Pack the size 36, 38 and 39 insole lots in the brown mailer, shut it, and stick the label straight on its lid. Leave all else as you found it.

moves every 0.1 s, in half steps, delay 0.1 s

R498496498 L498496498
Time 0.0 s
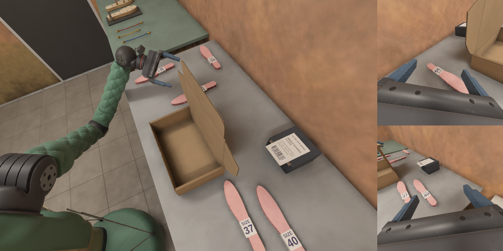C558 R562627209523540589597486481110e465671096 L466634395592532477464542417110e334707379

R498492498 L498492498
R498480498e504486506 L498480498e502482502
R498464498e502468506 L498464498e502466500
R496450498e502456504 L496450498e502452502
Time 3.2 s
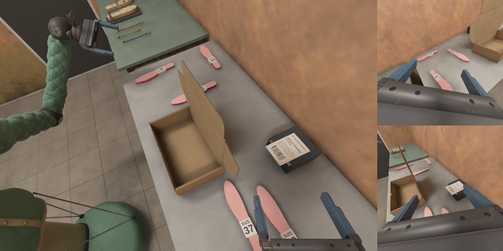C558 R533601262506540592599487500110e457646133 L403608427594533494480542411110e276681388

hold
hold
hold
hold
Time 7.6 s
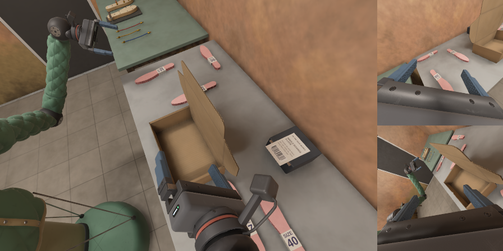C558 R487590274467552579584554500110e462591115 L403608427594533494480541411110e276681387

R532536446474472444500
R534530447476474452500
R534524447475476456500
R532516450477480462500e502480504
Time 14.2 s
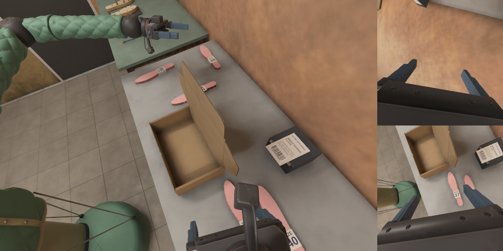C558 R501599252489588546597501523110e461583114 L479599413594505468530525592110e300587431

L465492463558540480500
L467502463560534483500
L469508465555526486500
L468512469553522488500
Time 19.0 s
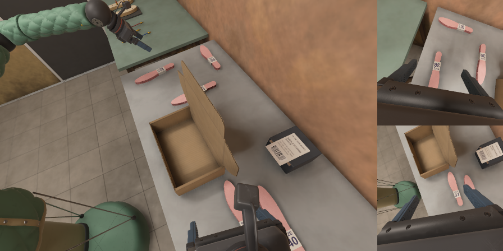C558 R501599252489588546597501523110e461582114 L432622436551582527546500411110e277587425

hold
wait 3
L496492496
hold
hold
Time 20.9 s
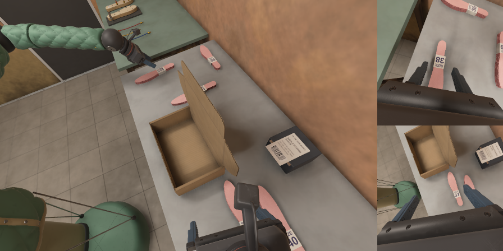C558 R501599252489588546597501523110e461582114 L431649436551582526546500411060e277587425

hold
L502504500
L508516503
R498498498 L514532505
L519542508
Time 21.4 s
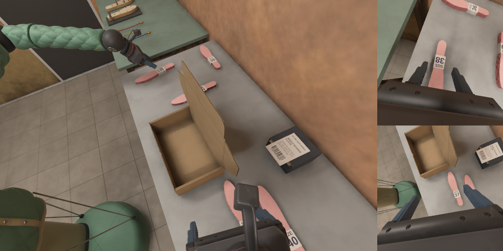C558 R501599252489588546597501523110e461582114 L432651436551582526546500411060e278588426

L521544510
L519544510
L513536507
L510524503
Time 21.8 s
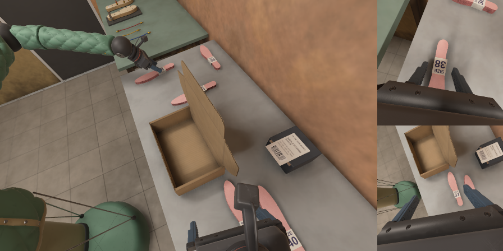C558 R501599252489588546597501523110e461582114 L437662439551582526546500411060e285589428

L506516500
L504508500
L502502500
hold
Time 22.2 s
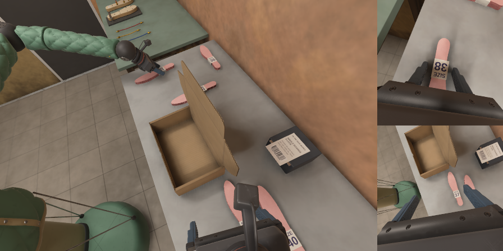C558 R501599252489588546597501523110e461582114 L439666439551582526546500411060e287589428

hold
L498496498502500500462
hold
L498496498
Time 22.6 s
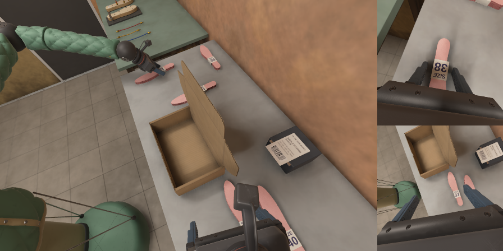C558 R501599252489588546597501523110e461582114 L439666439551582527546500411052e287589428

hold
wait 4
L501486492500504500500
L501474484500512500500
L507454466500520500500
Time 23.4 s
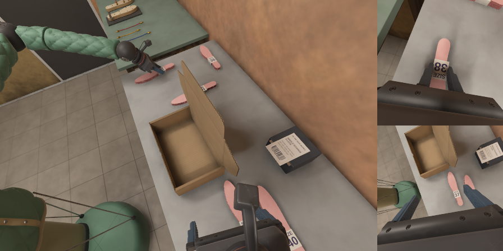C558 R501599252489588546597501523110e461582114 L439665439551582526545500411032e287589428

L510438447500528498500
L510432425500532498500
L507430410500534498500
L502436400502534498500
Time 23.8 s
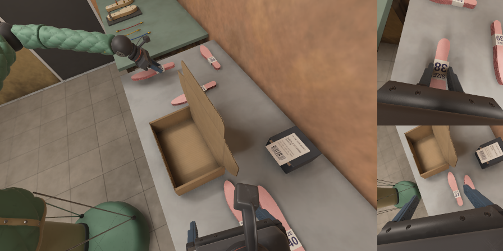C558 R501599252489588546597501523110e461582114 L441653427556581515525501403032e285588428

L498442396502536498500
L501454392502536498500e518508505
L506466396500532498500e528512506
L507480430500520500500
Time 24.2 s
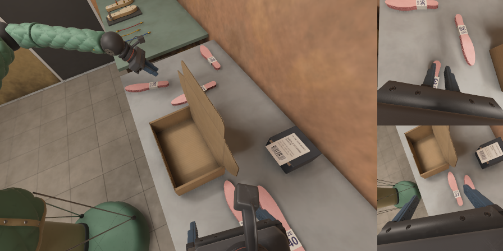C558 R501599252489588546597501523110e461583114 L441643405559581502501502400022e285588428

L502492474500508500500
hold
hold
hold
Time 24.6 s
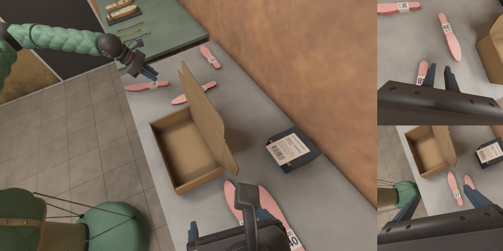C558 R501599253489588546597501523110e461583114 L442641400559581499495502400022e286589428

L498496498500500500538
hold
hold
hold
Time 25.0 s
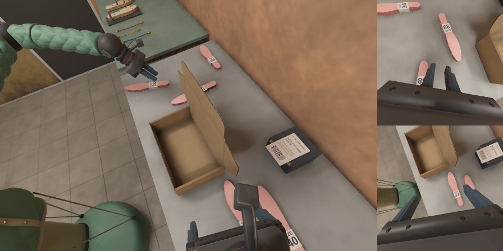C558 R501599252489588546597501523110e461583114 L442641400559581498494502400034e286589428

hold
hold
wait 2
L486494505
L467490513500498500500
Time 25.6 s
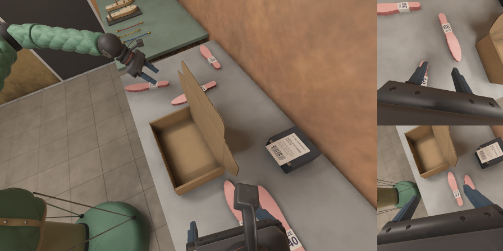C558 R501599252489588546597501523110e461583114 L442641400559581498494502400060e286589428

L442490527498494500500
L425494538498492502500
L424514544498492502500
L439532539498492504500
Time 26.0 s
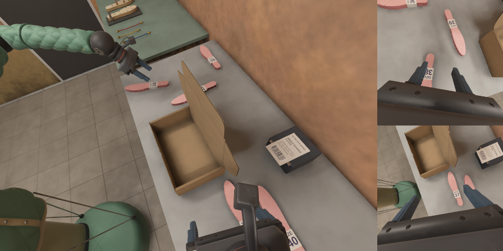C558 R501599252489588546597501523110e461582114 L432640405559581500498501400060e274586424

L464540527498494504500
L485534515500496502500
L496520506
hold
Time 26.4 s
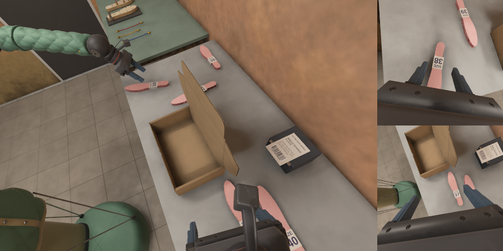C558 R501599252489588546597501523110e461583114 L423649412557582501502500400060e267584421

hold
hold
L502504498e513510507
L508514499
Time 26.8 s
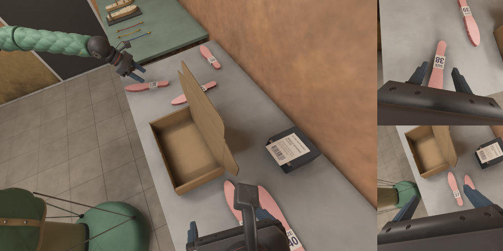C558 R501599252489588546597501523110e461583114 L423649412557582502503500400060e266584421

L516530499
L520542500
L522548498
L520544498
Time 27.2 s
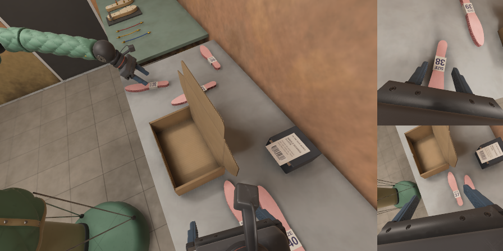C558 R501599252489588546597501523110e461583114 L427657412557582501503500400060e272586424

L516536497
L512526499
L506516498
L504508498
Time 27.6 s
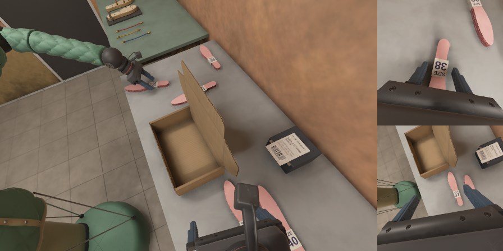C558 R501599252489588546597501523110e461583114 L430664413557582501503500400060e277587425

L500502498
hold
hold
L498496498500500500462
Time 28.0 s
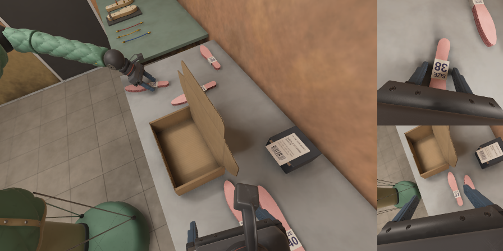C558 R501599252489588546597501523110e461583114 L431666412557582502503500400060e277587425

hold
hold
hold
hold
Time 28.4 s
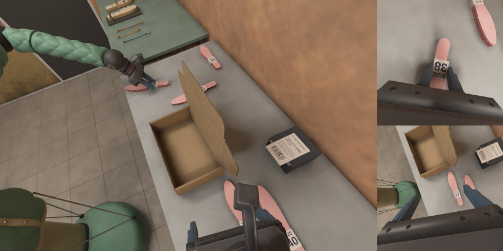C558 R501599252489588546597501523110e461583114 L431665412557582501503500400033e277587425

hold
L503486488500504500500
L510472477500510500500
L520454455500518500500
L527442436500524500500
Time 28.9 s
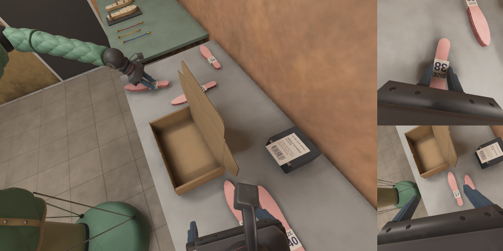C558 R501599252489588546597501523110e461583114 L432662409557582499498500400032e278587426

L533440418500528500500
L539442409500530500500
L542448405500530500500
L542452403500530500500
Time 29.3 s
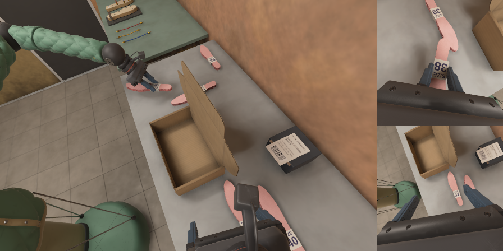C558 R501599252489588546597501523110e461583114 L440651393556582487478500403032e285588428

L540452401498532498500
L540454399498532498500
L538458397500532500500
L538460395500534500500
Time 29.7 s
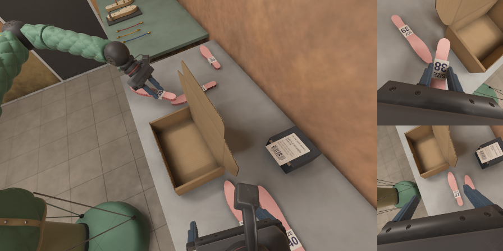C558 R501599252489588546597501523110e461582114 L449642372552582474456500410032e299590430

Re503504508 L536466397500534500500e602506506
L536470395500534500500e608502503
L539474393500534498500
L538484395500532500500
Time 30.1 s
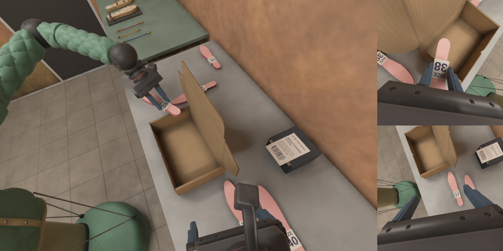C558 R501599252489588546597501523110e461582114 L458635348543582462433500426032e325592432

L542490395500532500500
L544494397500530500500
L544500397500530500500e626508474
L542504397500530500500e623510470
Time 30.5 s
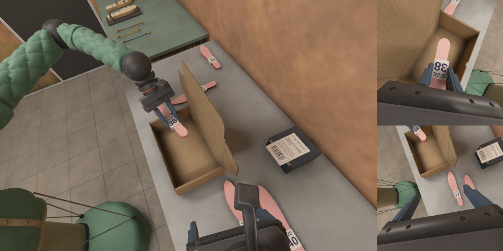C558 R501599252489588546597501523110e461582114 L468635326533582453418500443032e349594428

L541514407500528500500e613514467
L534522420500524500500e601518464
L524522444500518500500
L515518463500510498500
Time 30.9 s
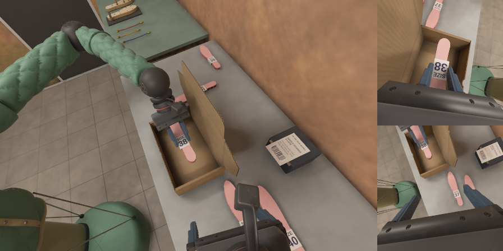C558 R501600252489588546597501523110e461582114 L475639311524582448410499457032e364596424

L505508484500504498500
hold
hold
hold
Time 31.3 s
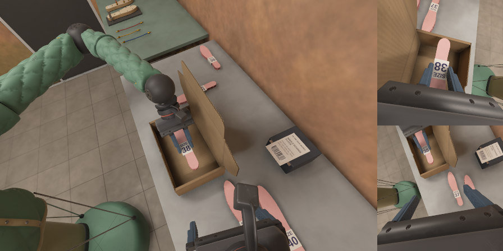C558 R501599252489588546597501523110e461582114 L476641308523582447408500460032e370598422

hold
L498496498
L498502498
L498514498
L498534500
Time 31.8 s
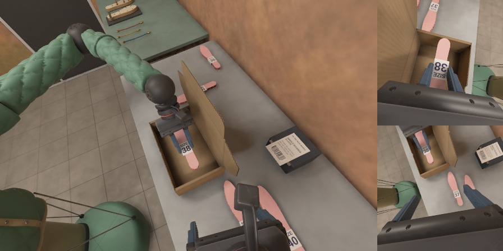C558 R501599252489588546597501523110e461582114 L476642308523582447408500460032e370598422

L498556500
L500568500
L500568498e511528493
L498560498e511524493
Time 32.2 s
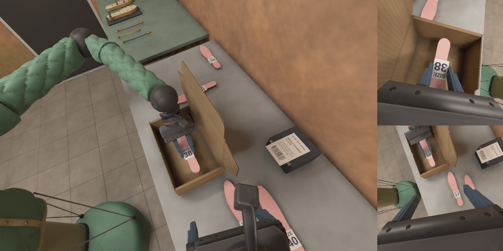C558 R501599252489588546597501523110e461582114 L477654308523582447408500460032e370602421

L498546498e513516493
L498532498e513516493
L498516498
L498506498502500500527
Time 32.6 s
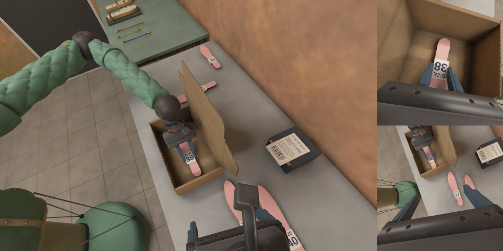C558 R501599252489588546597501523110e461582114 L477664308523582447408500460032e370605421

hold
hold
hold
hold
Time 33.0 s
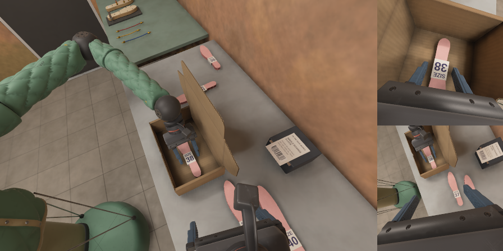C558 R501599252489588546597501523110e461582114 L477665308523582448408500460059e370606421

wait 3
L498486500
L496474504
L491456511
L484440521
L471432542
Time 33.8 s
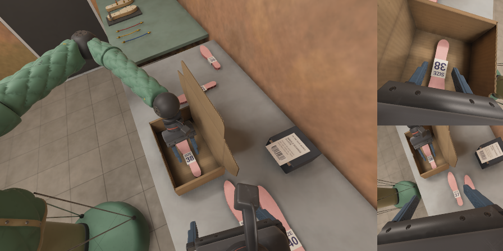C558 R501599252489588546597501523110e461582114 L476659310523582448408500460059e367603422

L459438561
L450446580
L449454588e416476525
L450462594500502500500
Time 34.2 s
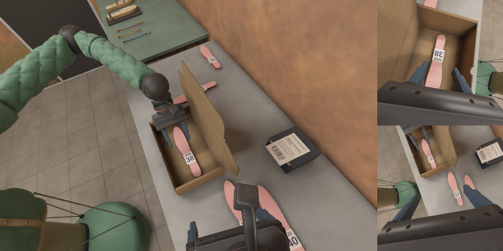C558 R501599252489588546597501523110e461582114 L468648321523582448408500460059e355599427

L454464595
L460468601
L466470602
L473474608
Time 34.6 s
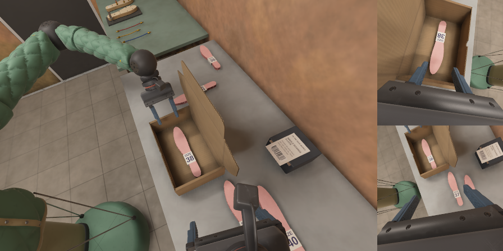C558 R501599252489588546597501523110e461582114 L459641342523582447408501461059e335595431

L484476607
L495480608502500498500
L508480607
L520484606e508496501
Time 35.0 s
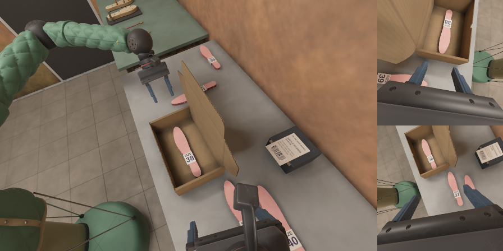C558 R501599252489588546597501523110e461582114 L455636365523582448408501461059e321593432

L528488605e522496500
L538490603502500500500e536500499
L544494600
L552496598
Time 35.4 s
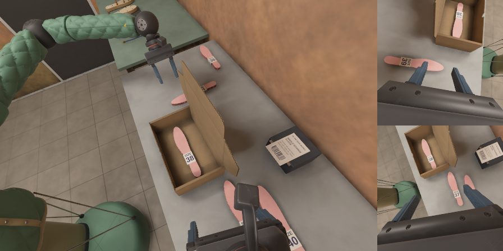C558 R501599252489588546597501523110e461582114 L461634388523582448408501461059e322592432

L557498595504500502500
L563500593
L565502591504500500500
L565506589504500500500
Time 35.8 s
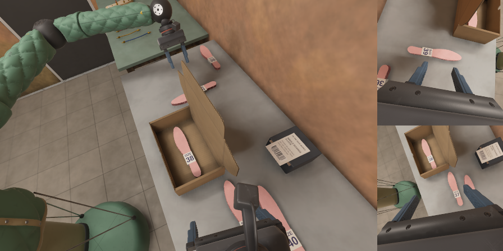C558 R501599252489588546597501523110e461582114 L473634409522583449408501461059e333594431

L567506590504500502500e604502480
L565508585506500502500
L567508586
L565516585506500500500
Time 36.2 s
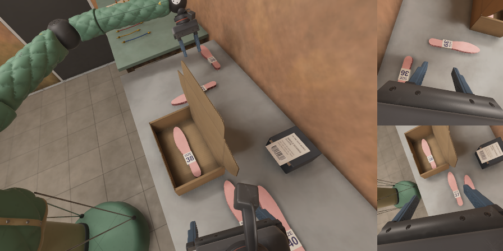C558 R501599252489588546597501523110e461583114 L487636429521584450408500462059e351594428

L565522587506500502500
L558532575506500502500
L553538562
L535536541504500500500
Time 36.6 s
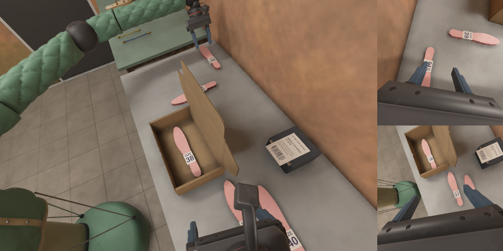C558 R501599252489588546597501523110e461583114 L500642447519585452407499462059e373595420

L521526520504500500500
L506514506504500500500
hold
hold
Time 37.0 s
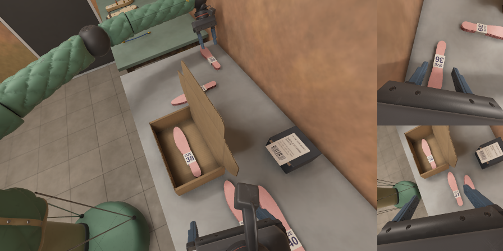C558 R501599252489588546597501523110e461582114 L506648453519586453407500463059e385597414

hold
L501504492
L503516488
L505532482
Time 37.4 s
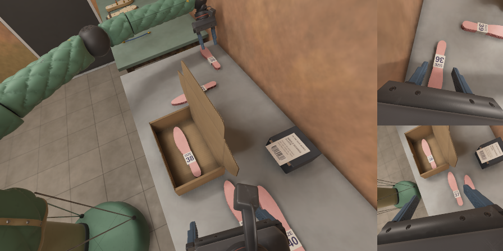C558 R501599252489588546597501523110e461583113 L506649453519587453407500463059e385597414

L508544477
L508548475
L506546476
L506536480
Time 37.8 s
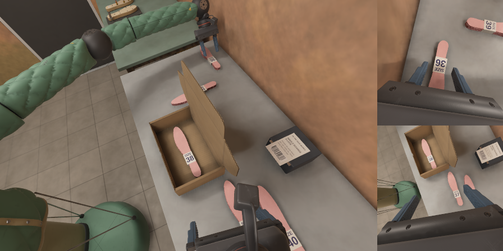C558 R501599252489588546597501523110e461583114 L508658449518587453407500463059e386602413

L503528484
L501518488
L499508492
hold
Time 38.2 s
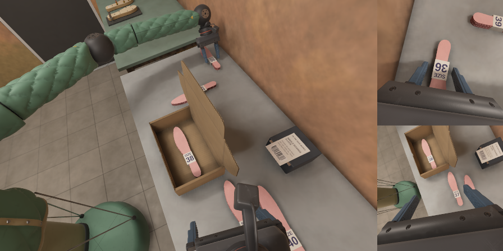C558 R501599252489588546597501523110e461583114 L509666447519587453407500463059e386605413

L496498498
L496496498500500500463
hold
hold
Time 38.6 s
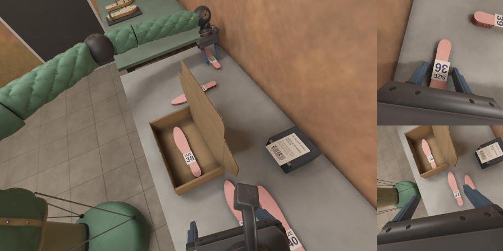C558 R501599252489588546597501523110e461583114 L509666447519586453407500463051e386605413

hold
hold
hold
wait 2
L496480494
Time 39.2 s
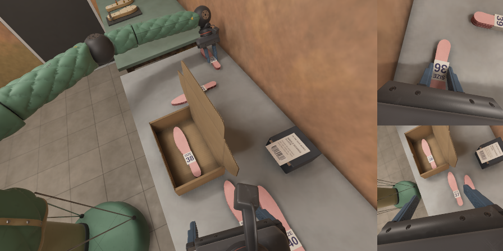C558 R501599252489588546597501523110e461583114 L509666447519586453407500463032e386605413

L493458491
L487428487
L479404480e485466509
L470394470e473462516
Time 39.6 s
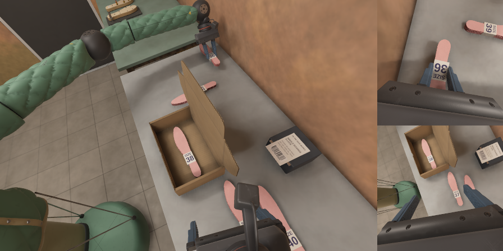C558 R501599252489588546597501523110e461582113 L507654444519587454407500462032e380600417

L463392461500502500500e468460520
L457400455e463470517
L454400446
L451404440
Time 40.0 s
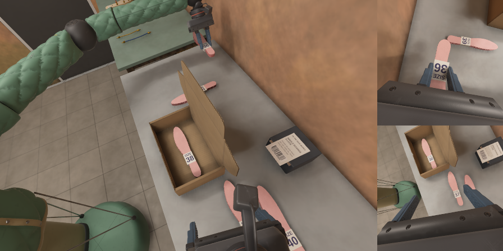C558 R501599252489588546597501523110e461583113 L500635437518587454407500463032e370594421

L445414435500502502500
L445416429
L444422425
L442432421500502500500
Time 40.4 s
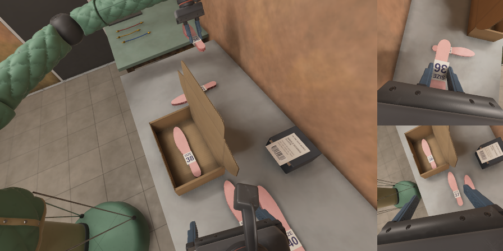C558 R501599252489588546597501523110e461582113 L488616421518587454407500464032e353588427

L440438415
L441444409
L443454407500502502500
L444464401
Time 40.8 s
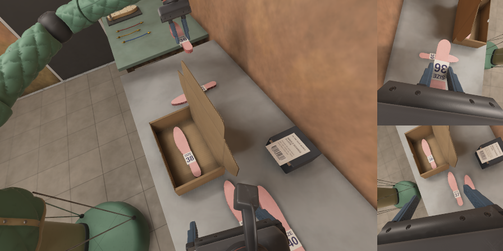C558 R501599252489588546597501523110e461582113 L476605403517587455407500464032e342586430

L444472395e478492502
L446482391
L452488392498500500500
L459498388
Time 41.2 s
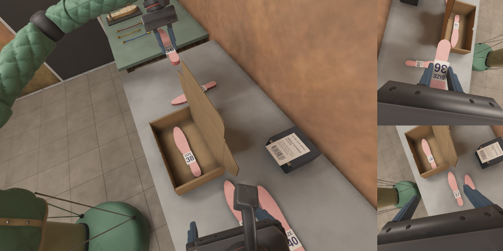C558 R501599252489588546597501523110e461583114 L466602384517588455406500465032e336585430

L463508387
L471516383
L481522386498498500500e528502496
L491532387e539502495
